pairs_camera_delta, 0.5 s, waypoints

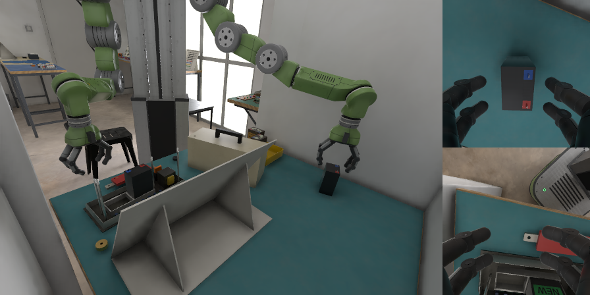R -437 62 706, -7 89 45, 49 -36 79, 60, tips 18 -37 138, 18 38 138, -18 38 139, -18 -38 139. L 418 58 781, -7 89 45, 90 25 -35, 73, tips 19 44 147, 18 -46 147, -18 -46 147, -18 45 147. Base. Camera 494, 7 -89 -45

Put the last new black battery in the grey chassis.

R: position x=+0 y=+0 z=+0 grip=-1 thumb thumb_x=+0 thumb_y=+1 thumb_z=+0 index index_x=+0 index_y=-1 index_z=+0 middle middle_x=+0 middle_y=+0 middle_z=+0 ring ring_x=+0 ring_y=+0 ring_z=+0 | L: position x=+0 y=+35 z=+15 rotation rx=-0.1 ry=-0.1 rz=+0.0 grip=-30 thumb thumb_x=+0 thumb_y=-13 thumb_z=+0 index index_x=+0 index_y=+14 index_z=+0 middle middle_x=+0 middle_y=+14 middle_z=+0 ring ring_x=+0 ring_y=-12 ring_z=+0 | base forward=+0 left=+0 turn_left=+0.0
